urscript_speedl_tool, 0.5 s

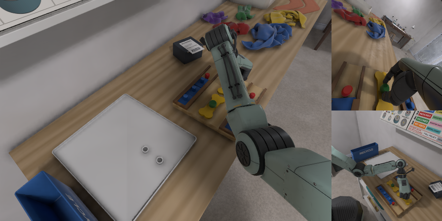R 261 516 573, 1 100 0, 92 -1 39, 11, tips 11 34 149, 26 75 150, 8 54 84, -13 50 75. Base. Camera 573, -2 78 63, 100 3 0

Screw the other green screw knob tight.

speedl(in_tool([0.000, 0.000, 0.000, 0.00, 0.00, 0.00]), a=5)
rq_move(213)
set_thumb([-0.003, -0.033, 0.002])
set_index([-0.006, 0.033, 0.005])
set_middle([0.000, 0.000, 0.000])
set_ring([0.000, 0.000, 0.000])
set_base([0.000, 0.000, 0.000])
